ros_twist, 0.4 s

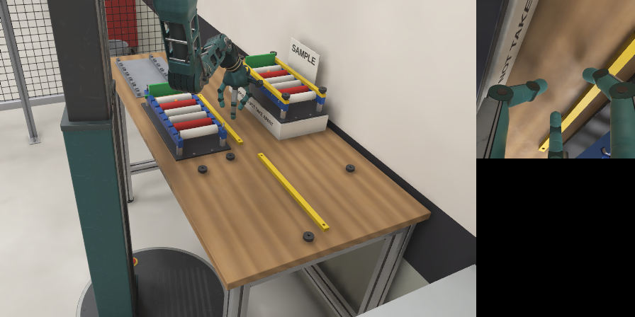R 316 335 33, 0 0 -100, -97 -25 0, 65, tips 0 -22 152, 44 25 157, -44 25 157. Base. Camera 16 -981 756, 20 80 -57, 98 -19 7

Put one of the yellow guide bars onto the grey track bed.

twist: {linear: {x: -0.052, y: -0.013, z: 0.000}, angular: {x: 0.00, y: 0.00, z: 0.02}}
gripper: {position: 0.053}
thumb: {thumb_x: 0.000, thumb_y: 0.000, thumb_z: 0.000}
index: {index_x: -0.015, index_y: -0.010, index_z: -0.006}
middle: {middle_x: 0.016, middle_y: -0.009, middle_z: -0.006}
cmd_vel: {linear: {x: 0.000, y: 0.000}, angular: {z: 0.000}}
